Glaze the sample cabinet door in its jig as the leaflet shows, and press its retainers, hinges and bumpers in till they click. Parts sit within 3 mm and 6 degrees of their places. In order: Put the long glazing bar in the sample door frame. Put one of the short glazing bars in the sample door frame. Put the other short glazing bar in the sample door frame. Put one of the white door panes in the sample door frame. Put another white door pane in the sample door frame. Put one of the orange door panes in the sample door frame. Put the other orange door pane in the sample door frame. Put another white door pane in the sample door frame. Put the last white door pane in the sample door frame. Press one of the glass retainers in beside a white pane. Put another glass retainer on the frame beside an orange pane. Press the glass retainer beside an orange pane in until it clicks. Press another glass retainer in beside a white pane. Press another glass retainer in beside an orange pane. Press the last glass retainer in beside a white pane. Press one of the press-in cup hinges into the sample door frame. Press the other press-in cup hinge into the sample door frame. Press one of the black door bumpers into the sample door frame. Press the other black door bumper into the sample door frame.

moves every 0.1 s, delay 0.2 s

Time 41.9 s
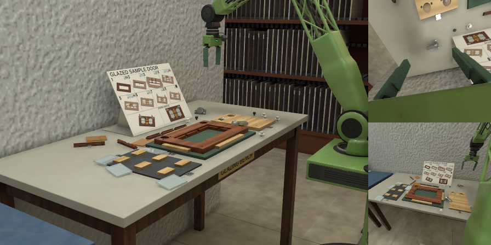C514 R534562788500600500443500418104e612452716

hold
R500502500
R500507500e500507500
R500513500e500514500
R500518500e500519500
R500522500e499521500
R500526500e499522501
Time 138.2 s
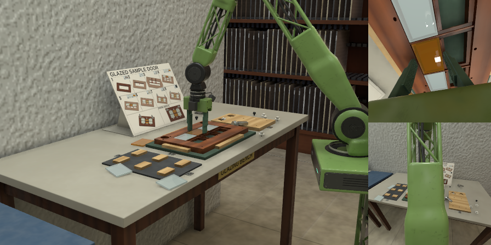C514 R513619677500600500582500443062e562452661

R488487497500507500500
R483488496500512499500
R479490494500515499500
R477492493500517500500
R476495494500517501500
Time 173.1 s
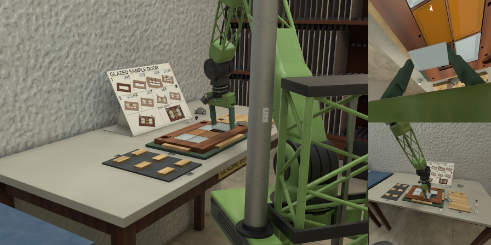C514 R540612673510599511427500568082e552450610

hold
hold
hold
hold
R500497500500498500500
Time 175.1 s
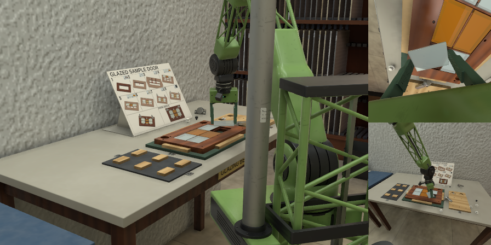C514 R540609679503600509400503502082e556450611

R499502505498483500500
R499502504498483499500
R499503504499483499500
R499503504499483500500
R499503504498483500500
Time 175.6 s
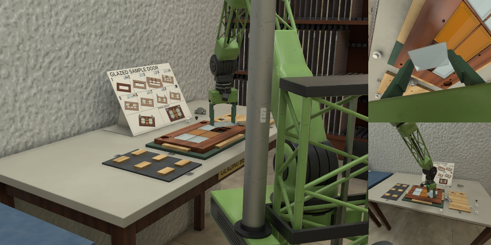C514 R540611681502600506405504469082e556452614

R499503504498483500500
R499503504498483500500
R499504504498483500500
R499505505498483500500
R499505504499483500500
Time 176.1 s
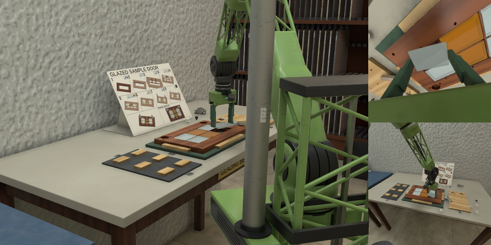C514 R539613684500600503420502440082e556454617

R499503503499485500500
R499503503499488500500
R500503502499492500500
R500502501499494500500
R500501500
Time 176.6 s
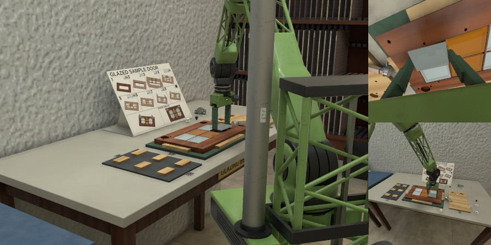C514 R539615686500600501439500421082e555457621

R500501500500498500500
hold
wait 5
R499501500
R498502501
R499502502
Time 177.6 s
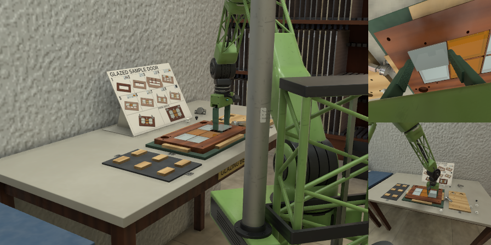C514 R539616686500600500443500418082e555457622

R500503501
R500503500
R500503500
R500502500
hold
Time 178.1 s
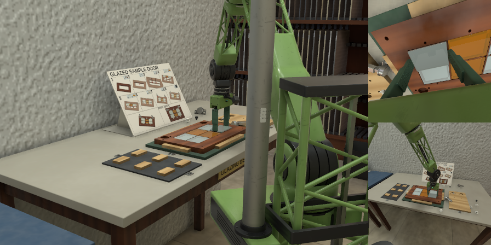C514 R538617686500600500443500418082e555458623

hold
hold
hold
R500500500500500500510
R500500500500500500505
hold
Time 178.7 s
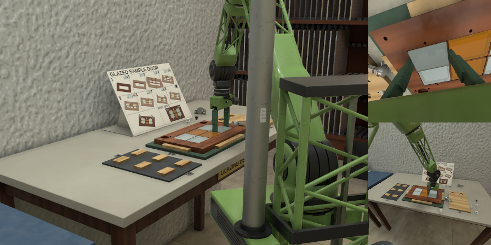C514 R538618686500600500443500418082e555459623

hold
hold
hold
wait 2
R503495503
R507489509500501500460
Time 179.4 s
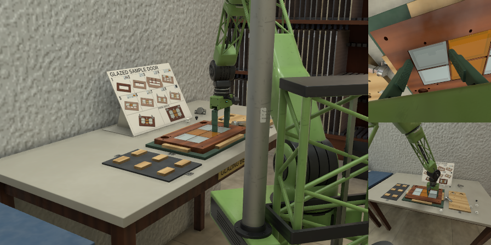C514 R538618686500600500443500418087e555459623

R514486519500503500460
R520488530500505500460
R527491538500508500460
R530493541500509500462
R531495543500510500500
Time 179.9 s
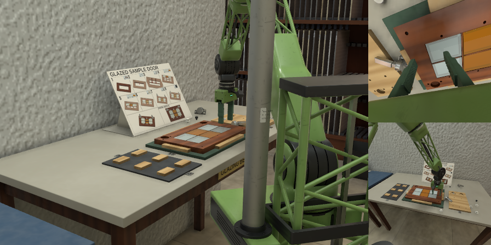C514 R545612696500600500439500421056e559459624

R531497543500511500500
R531499544500511500500
R531499543500511500500
R531500544501512499500
R531500543501512499500
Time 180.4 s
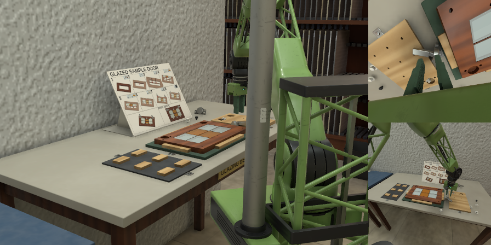C514 R562610720500600499424499435025e569466635

R531501543501512500500
R531502544501512500500
R531503544500511500500
R530504543500511500500
R531504543501511500500
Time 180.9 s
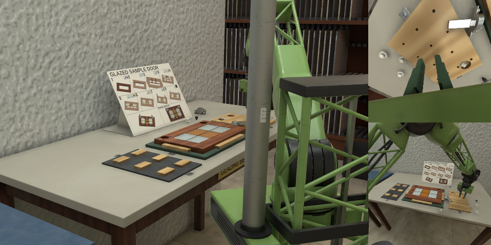C514 R579610743500600500411500454025e579478648

R530504542501510499500
R527505537500508499500
R521505530500506500500
R515504521501504500500
R511504515501503500500
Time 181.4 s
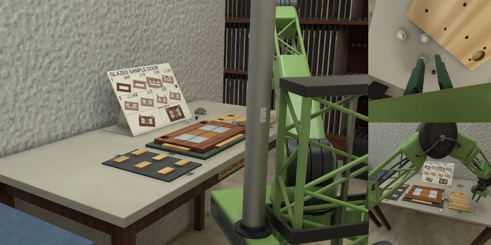C514 R595612765500600499405500470025e588496662

R506503509501502500500
R503503504
R500501501
hold
hold
